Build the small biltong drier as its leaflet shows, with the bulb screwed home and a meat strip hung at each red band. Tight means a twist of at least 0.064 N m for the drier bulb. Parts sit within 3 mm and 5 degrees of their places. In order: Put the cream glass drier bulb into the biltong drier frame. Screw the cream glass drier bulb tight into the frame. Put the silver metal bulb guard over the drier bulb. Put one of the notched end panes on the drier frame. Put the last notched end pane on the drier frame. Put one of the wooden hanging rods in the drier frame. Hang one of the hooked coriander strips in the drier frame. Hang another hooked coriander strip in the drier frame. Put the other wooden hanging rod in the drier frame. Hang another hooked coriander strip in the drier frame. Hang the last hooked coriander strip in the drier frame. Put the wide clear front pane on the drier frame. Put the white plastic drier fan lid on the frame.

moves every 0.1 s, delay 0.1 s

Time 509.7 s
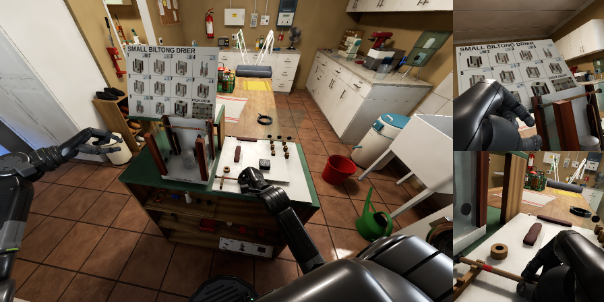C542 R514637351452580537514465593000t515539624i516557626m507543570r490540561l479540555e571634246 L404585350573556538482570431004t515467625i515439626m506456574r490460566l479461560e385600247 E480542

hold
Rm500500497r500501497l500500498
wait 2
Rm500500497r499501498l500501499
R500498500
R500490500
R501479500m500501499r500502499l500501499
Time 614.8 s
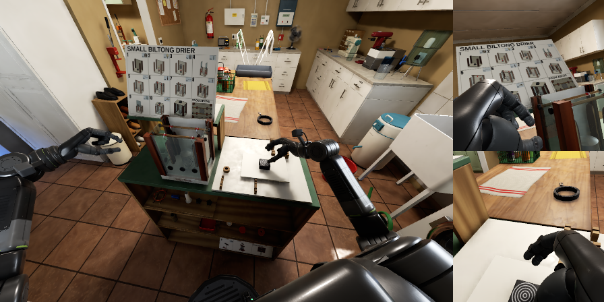C542 R548619372435575510514500599066t515506624i524587626m507587626r490540566l479539560e601614275 L403585350573556538483570431006t515469625i516439625m507456574r490459566l478460559e388602249 E480542

hold
R500501499
hold
hold
R496507499
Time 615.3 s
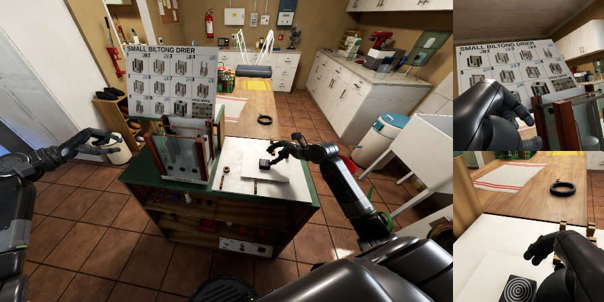C542 R549621372436577510515500599066t515506624i524587626m507587626r490540566l479539560e601614274 L403585350573556538483570431006t515469625i516439625m507456574r490459566l478460559e388602249 E480542

R493516500
R492523500499501500500
R493522500
R495520499
R495517499
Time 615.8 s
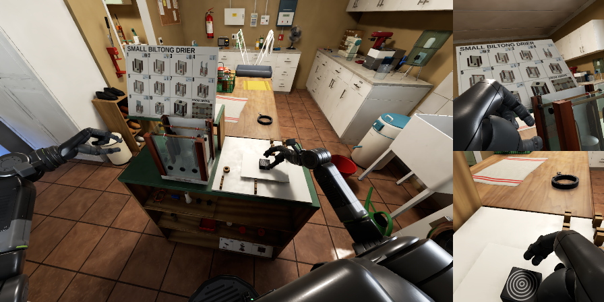C542 R546631372437577509516501599066t515506624i524587626m507587626r490540566l479539560e598618272 L403585350573556538483570431006t515469625i516439625m507456574r490459566l478460559e388602249 E480542

R497510499
R499504500
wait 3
Rm499501500
hold
R499500499
R498500499m499501500
hold
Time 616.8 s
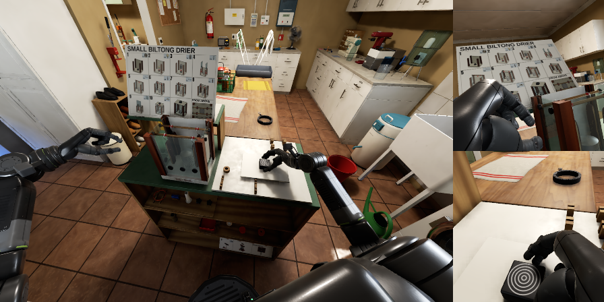C542 R546634372437577510516500599066t515506624i524587626m506587625r490540566l479539560e597619271 L403585350573556538483570431006t515469625i516439625m507456574r490459566l478460559e388602249 E480542

hold
Rm500501500
hold
Rt500506500i500497499m500495500
hold
Ri500496500
Rt500504500i500495500m500495500
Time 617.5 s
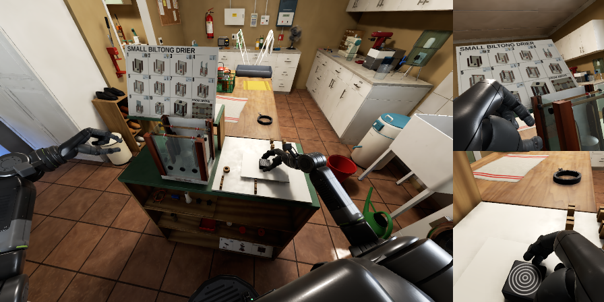C542 R545634372437577510516500599058t515511624i523584625m506584625r490540566l479539560e596619271 L403585350573556538483570431006t515469625i516439625m507456574r490459566l478460559e388602249 E480542

Rt500504500i500495500m500495500
Rt500504500i500495500m500495500
Rt500504500i500495500m500495500
Rt500504500i500500501m500495500
Rt500504500i500501500
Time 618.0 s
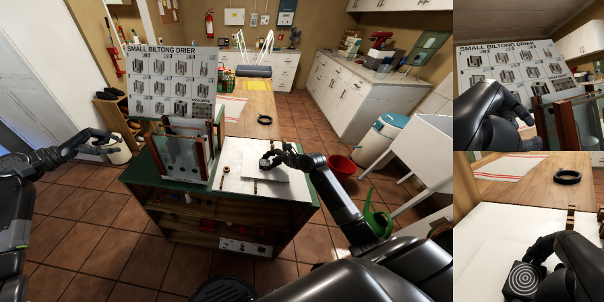C542 R545634372437577510516500599047t515516625i524579626m507579625r490540566l479539560e596619271 L403585350573556538483570431006t515469625i516439625m507456574r490459566l478460559e388602249 E480542

Rt500506500i500496500m499498500
Rt501520496i499489498m499491498r500500498l500501498
Rt503532491i499483497m499485496r500500497l500500497
Rt503534490i499482497m499483495l501500497
Rt503535489i498480496m499481495r500500497l501500497
Ri498480496r500500497
Rl500500498
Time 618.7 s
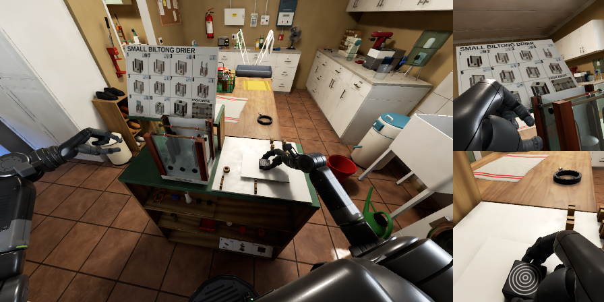C542 R545634372437577510516500599044t515518624i524577625m507577625r490540561l479539555e596619271 L403585350573556538483570431006t515469625i516439625m507456574r490459566l478460559e388602249 E480542

Rr500500497l500500498
hold
Rr500501497l500501498
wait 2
Rr499501499l500501499
R500495499
R500486499
R499472500501499501500t504535489r500501499l500501499
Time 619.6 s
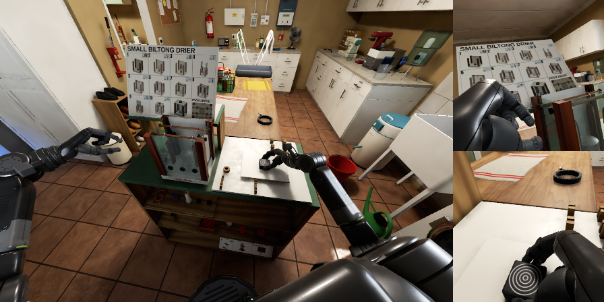C542 R545633372437577509516501599044t514518624i524577625m506577625r490541557l478541552e597619271 L403585350573556538483570431006t515469625i516439625m507456574r490459566l478460559e388602249 E480542

R498456500502498502500
R494446498504496505500
R489442497505494507500
R484443497506492510500
R479444498507491511500
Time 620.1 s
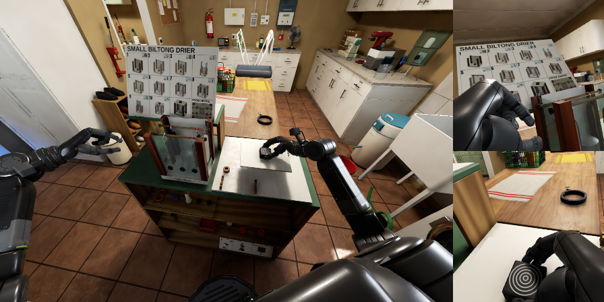C542 R541610372430570509509496600044t514518624i523577625m506577625r490542556l478542551e599614278 L403585350573556538483570431006t515469625i516439625m507456574r490459566l478460559e388602249 E480542

R474447498506492510500e491496522
R469449498505493509500
R464452498504493509500
R461455498503494507500
R457459498501496506500
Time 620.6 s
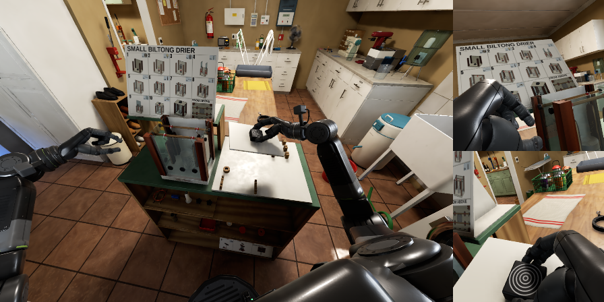C542 R528588371420560505499489599044t514518624i523577625m506577625r490542556l478542551e595612287 L403585350573556538483570431006t515469625i516439625m507456574r490459566l478460559e388602249 E480542

R454462498500498504500
R451466499
R448469499499500500500
R446474499498502498500
R444478499497504496500
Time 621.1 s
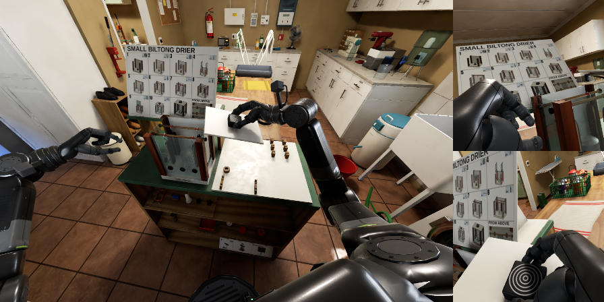C542 R502571371418557503497490599044t514518624i523577625m506577625r490542556l478542551e580605307 L403585349573556538483570431006t515469625i516439625m507456574r490459566l478460559e388602248 E480542

R443481499496505495500
R442483499496506494500
R441486499496507492500
R441490499496508491500
R442494499496509490500
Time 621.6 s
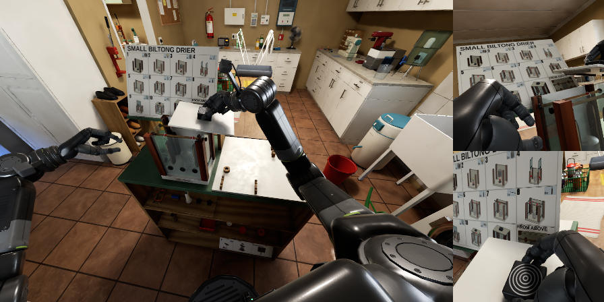C542 R475565372426566506506497600044t514518624i523577625m506577625r490542556l478542551e556594322 L403585349573556538483570431006t515469625i516439625m507456574r490459566l478460559e388602248 E480542

R443498499496509489500
R452503498497508490500
R466509498498506493500e474482505
R483510499499504496500e493490503
R496505500e502494503
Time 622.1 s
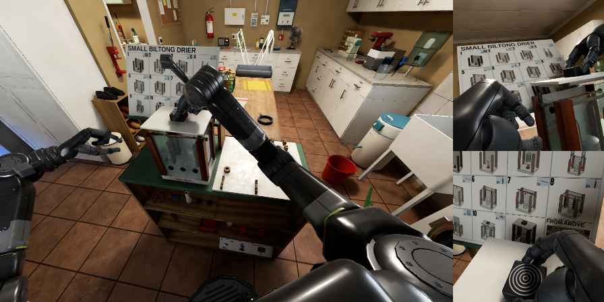C542 R455568372436576511517500599044t514518624i523577625m506577625r490542556l478542551e539586325 L404585349574556538483570431006t515469625i516439625m507456574r490459566l478460559e389602248 E480542

hold
hold
hold
hold
hold
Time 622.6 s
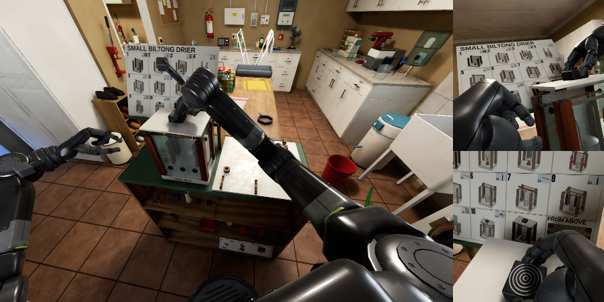C542 R454569372437577511518500598044t514518624i523577625m506577625r490542556l478542551e539584326 L404585349574556538483570431006t515469625i516439625m507456574r490459566l478460559e388602248 E480542

hold
R503498499
hold
hold
hold
R502503499500499499500
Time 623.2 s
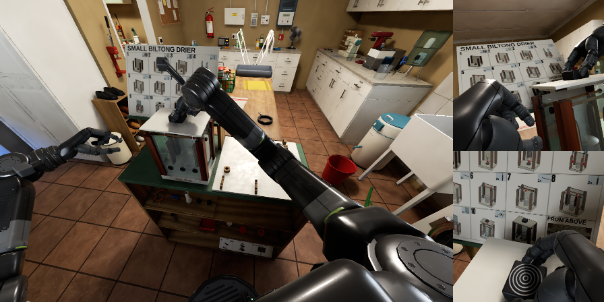C542 R455569372437577511518501598044t514518624i523577625m506577625r490542556l478542551e539584326 L404585349574556538483570431006t515469625i516439625m507456574r490459566l478460559e388602248 E480542

R502508499500499498500
R503510499
R502509499
R502507499
R502507499
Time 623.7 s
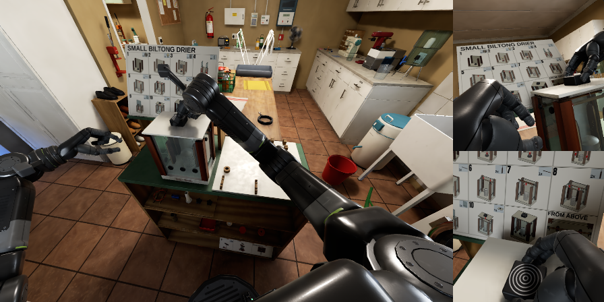C542 R455574372438578510517500599044t514518624i523577625m506577625r490542556l478542551e540586325 L404585349574556538483570431006t515469625i516439625m507456574r490459566l478460559e388602248 E480542

R502503499
hold
hold
R501499499t504527493i499485497m500486496r500501500 L499504494t500502500i500497500
Rt501510499i500495500m500495499 L495512487t500507500i499492500
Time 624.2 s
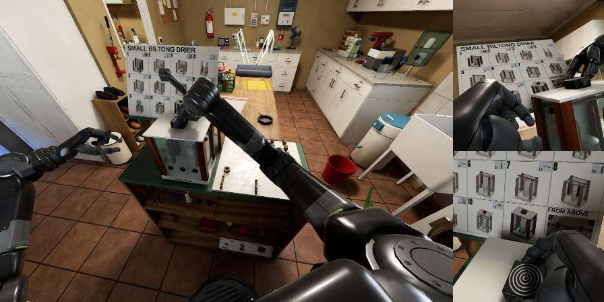C542 R455575372438578511517500599044t514518624i523577625m506577625r490542556l478542551e540587325 L404585349574556538483570431006t515469625i516438625m507456574r490459566l478460559e388602248 E480542

Rt500499500i500501500m500501500r500499500 L491521479t500513500i499487500
R502498499r500499500 L487527473t500516500i500483500
Rt500499500i500502500m500502500 L486532470t500516500i500484500
R502497499t500498500i500502500m500502500 L485534468
R502487499t500494500i500506500m500505500r500500501l500499501 L485533469
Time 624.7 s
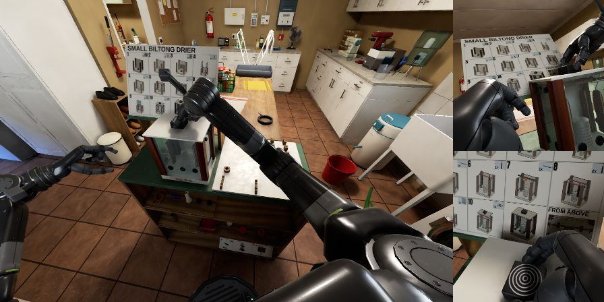C542 R455575372438578511517500599049t515515625i524579626m506580625r490542556l478542551e540587325 L398597338573556538483570431035t515487625i515418626m507456574r490459566l478460559e388608239 E480542

R502476499t500489500i500510500m500510500r500498503 L487530472
R503469500500500499500t500489500i500510500m500510500r500499506l501498505 L489524478
R507471500501499499500t500493500i500505500m500506500l500499503 L493517483
R520479500502497498500m500501500r500500503l500500504 L496509490
R536491501503494497500t501500500r500500502l500499504
